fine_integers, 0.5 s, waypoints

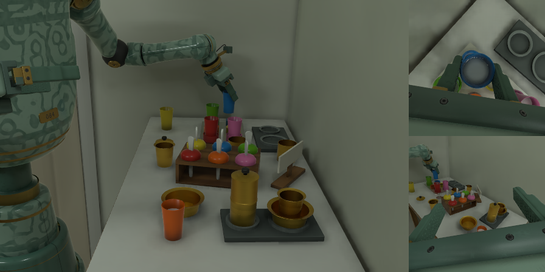R 352 -190 1169, 43 90 -7, 86 -38 35, 110. L 360 636 946, 34 43 -83, 78 -63 -1, 47. Base. Camera 825 -706 1326, -36 86 -35, 92 39 2
35179,-18972,116861,-14659,-13395,-17159,11000,36019,63579,94634,-25149,-11992,-7488,4675,0,0,0

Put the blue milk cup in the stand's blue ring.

35155,-18990,116856,-14650,-13397,-17166,11000,36010,63530,92681,-25148,-11925,-7580,4410,-9,5,-1
